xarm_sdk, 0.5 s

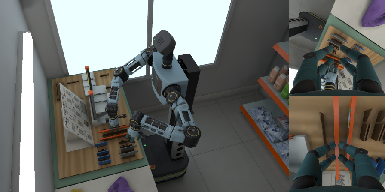R 442 85 83, 0 0 -100, 0 100 0, 3, tips 18 -9 130, 19 10 131, -19 10 130, -19 -9 130. L 357 313 250, 7 -11 -99, 87 49 0, 15, tips 19 15 131, 19 -16 131, -19 -15 131, -19 16 131. Base. Camera 582 1204 1611, -21 -65 -73, -96 28 2
right.set_servo_cartesian([441.9, 85.1, 82.8, 179.9, 0.1, 179.8])
right.set_gripper_position(22)
right.move_thumb(18.4, -9.2, 130.2)
right.move_index(18.6, 9.9, 130.6)
right.move_middle(-18.6, 10.0, 130.1)
right.move_ring(-18.6, -9.2, 130.2)
left.set_servo_cartesian([357.0, 312.6, 250.1, 179.9, 7.4, 119.5])
left.set_gripper_position(111)
left.move_thumb(18.8, 15.1, 131.2)
left.move_index(18.6, -15.6, 131.4)
left.move_middle(-18.6, -15.3, 131.0)
left.move_ring(-18.6, 15.6, 131.0)
base.move(0.0, 0.0, 0.0)

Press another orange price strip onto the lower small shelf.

right.set_servo_cartesian([402.3, 65.3, 150.2, 179.8, 0.2, 174.1])
right.set_gripper_position(0)
right.move_thumb(18.4, 18.9, 112.5)
right.move_index(18.6, -30.4, 99.8)
right.move_middle(-18.6, -27.7, 101.2)
right.move_ring(-18.6, 27.7, 101.3)
left.set_servo_cartesian([357.0, 312.7, 250.1, 179.9, 7.3, 119.5])
left.set_gripper_position(112)
left.move_thumb(18.8, 15.3, 130.5)
left.move_index(18.6, -15.3, 130.6)
left.move_middle(-18.6, -15.9, 131.1)
left.move_ring(-18.6, 15.6, 131.1)
base.move(-0.1, -0.1, 0.0)
